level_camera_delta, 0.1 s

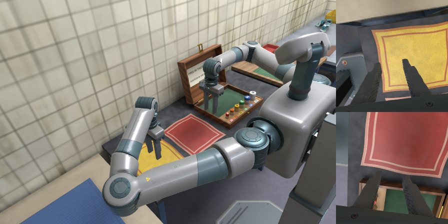R 171 797 1034, 0 100 -1, -66 0 75, 46. L -122 774 715, 0 100 0, -67 0 75, 46. Base. Camera 933, -5 61 79, 100 8 0

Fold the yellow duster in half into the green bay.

R449508466500500500500 L477513505500501500500 B500500500
